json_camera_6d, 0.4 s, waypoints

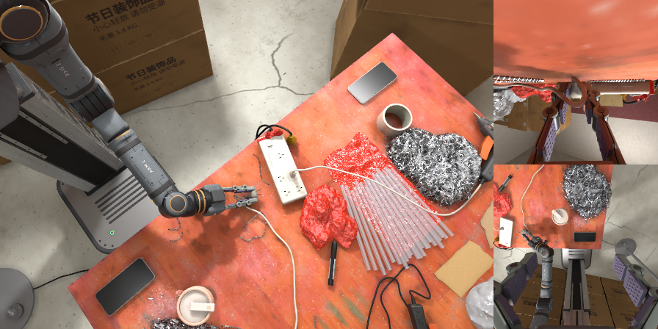R -180 269 389, 1 27 96, -77 61 -16, 106. L 7 90 1000, 86 -6 51, -23 -94 27, 21. Camera 1012, -1 -27 -96
{"right": {"position": [-0.180, 0.269, 0.389], "rotation": [0.635, 0.743, -0.213, -0.773, 0.613, -0.164], "gripper": 0.106}, "left": {"position": [0.007, 0.090, 1.000], "rotation": [-0.465, 0.347, 0.815, -0.230, -0.936, 0.267], "gripper": 0.021}}

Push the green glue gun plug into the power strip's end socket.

{"right": {"position": [-0.179, 0.268, 0.389], "rotation": [0.635, 0.743, -0.213, -0.773, 0.613, -0.165], "gripper": 0.106}, "left": {"position": [0.006, 0.086, 0.993], "rotation": [-0.461, 0.355, 0.813, -0.236, -0.933, 0.274], "gripper": 0.012}}
